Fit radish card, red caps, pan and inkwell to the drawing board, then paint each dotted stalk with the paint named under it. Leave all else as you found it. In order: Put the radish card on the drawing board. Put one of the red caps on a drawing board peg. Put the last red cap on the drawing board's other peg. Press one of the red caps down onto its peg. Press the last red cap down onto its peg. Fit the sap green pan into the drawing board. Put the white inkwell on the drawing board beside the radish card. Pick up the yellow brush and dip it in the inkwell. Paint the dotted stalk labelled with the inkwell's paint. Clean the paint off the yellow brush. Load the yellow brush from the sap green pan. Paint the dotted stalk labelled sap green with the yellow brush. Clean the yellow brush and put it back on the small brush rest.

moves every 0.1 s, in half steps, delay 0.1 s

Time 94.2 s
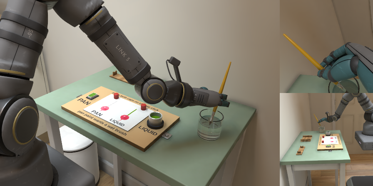C529 R560584396556540573579500439004t513534605i517550606m504551605e459510369

R480426512501498498500e457464449
R459430525
R427448546504496497500
R401464564506494497500
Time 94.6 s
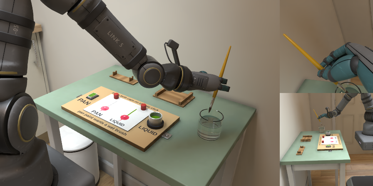C529 R556572398556539573580500439004t513534605i517550606m504551605e451504360

R385484576506494497500
R380494580506494497500
R380498582505494498500
R379500584505494498500
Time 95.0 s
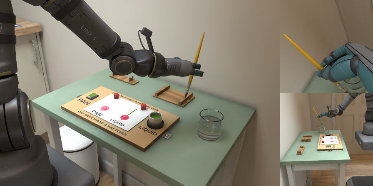C529 R538569410554535576582500442004t513534605i517550606m504551605e445501353

R379498584505494496500
R379500584505494496500e459506516
R380498585505494496500e453510524
R381500583506494497500e448514528
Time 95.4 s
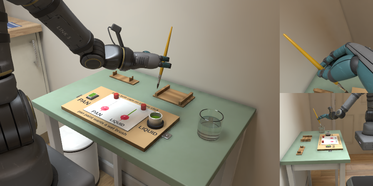C529 R518568424552532579583500445004t513534605i517550606m504551605e440502354

R381500583506494497500e445518529
R380500580506492497500e445520529
R374500568506492497500e448518519
R368500553505492498500e454514509
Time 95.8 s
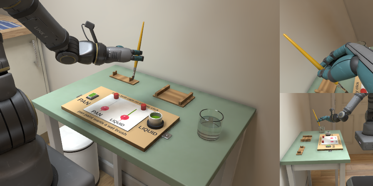C529 R498568438550528582585500448004t513534605i517550606m504551605e431505359

R366504531505494498500
R370510517505494498500
R389536507506494497500
R412564506506494497500
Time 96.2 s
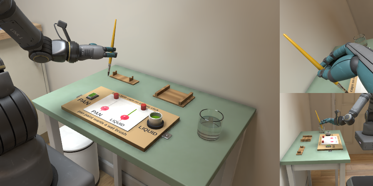C529 R474570443547524585587501451004t513534605i517550606m504551605e424507359

R442586507505494496500
R462590507
R482566504
R495538502
